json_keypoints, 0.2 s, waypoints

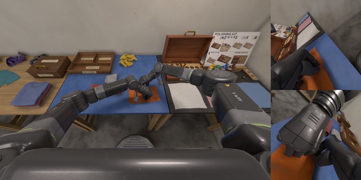R 505 -65 23, 0 0 -100, -9 100 0, 1, tips 15 39 124, 21 57 125, 5 54 126, -13 49 122, -28 51 110. L 412 -84 19, 3 1 -100, -9 100 0, 0, tips 13 -36 126, 20 -50 126, 4 -50 126, -12 -47 122, -27 -49 109. Base. Head 0 54. Camera 68 -1 625, 58 0 -82, 0 -100 0
{"right": {"points": [505.1, -65.0, 142.6, 506.0, -75.9, 22.6, 504.1, -54.8, 22.6], "thumb": [15.2, 39.3, 124.3], "index": [20.8, 56.6, 124.9], "middle": [4.6, 54.5, 125.8], "ring": [-12.6, 49.4, 121.6], "little": [-27.7, 51.2, 109.6]}, "left": {"points": [408.5, -84.4, 139.1, 411.4, -73.8, 19.2, 413.1, -93.8, 19.2], "thumb": [13.3, -36.3, 125.7], "index": [19.8, -50.1, 125.5], "middle": [3.8, -50.0, 126.1], "ring": [-12.4, -47.3, 121.7], "little": [-27.2, -48.7, 109.4]}, "base": [0.0, 0.0, 0.000], "head": [0.000, 0.951]}

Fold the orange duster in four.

{"right": {"points": [504.9, -64.8, 140.5, 505.8, -75.2, 20.5, 504.1, -55.3, 20.5], "thumb": [17.2, 60.6, 115.5], "index": [20.2, 47.2, 121.3], "middle": [4.9, 46.6, 122.1], "little": [-27.6, 51.2, 109.6]}, "left": {"points": [408.4, -83.9, 136.7, 411.2, -73.3, 16.8, 413.0, -93.2, 16.7], "thumb": [16.9, -63.9, 115.3], "index": [19.4, -36.6, 120.4], "middle": [4.6, -41.9, 122.0], "ring": [-12.4, -47.1, 121.6], "little": [-27.1, -48.7, 109.4]}}
